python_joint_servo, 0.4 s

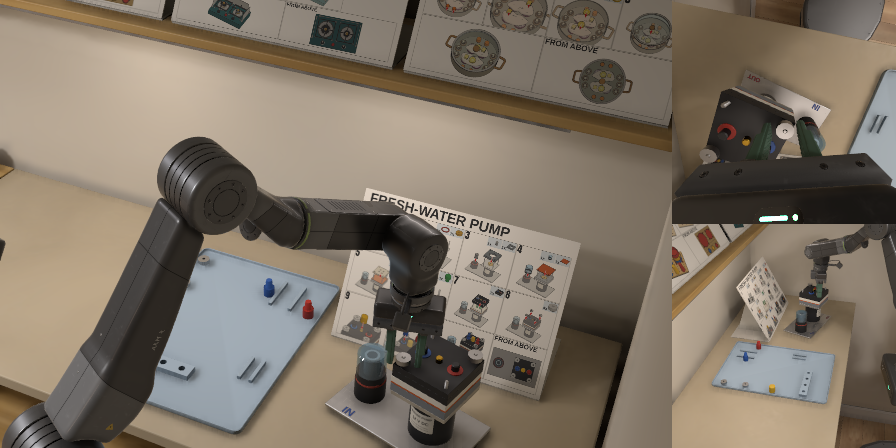R joints 41 41 70 0 69 135, 446 -419 185, 0 1 -100, -7 100 1, 35. Torso joints 533. Base. Camera -710 -540 1219, 81 17 -56, 23 -97 4
arm.servo_j([0.713, 0.724, 1.222, 0.006, 1.196, 2.353])
arm.gripper.move(0.035)
torso.move(0.533)
base.move(0.000, 0.000, 0.000)

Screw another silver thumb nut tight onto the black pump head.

arm.servo_j([0.709, 0.711, 1.214, 0.005, 1.218, 2.357])
